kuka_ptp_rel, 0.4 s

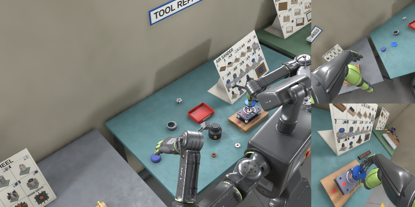R joints 92 69 -100 138 -121 113 -42, 344 -339 1004, 1 -2 -100, 31 -95 2, 31, tips 13 25 124, 26 77 126, 6 65 122, -10 43 56, -22 42 51. L joints 100 88 -43 130 102 -105 44, 290 341 1248, 0 0 -100, -100 0 0, 96, tips 15 12 123, 21 -106 124, 4 -106 125, -13 -107 122, -28 -104 102. Torso joints 472. Base. Camera -247 866 2266, 55 -47 -69, -72 -69 -10

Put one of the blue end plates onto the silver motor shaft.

R: PTP_REL {A1 -1.35, A2 -0.49, A3 -0.76, A4 0.02, A5 -1.27, A6 -0.30, A7 1.67}
R: GRIP(16.1)
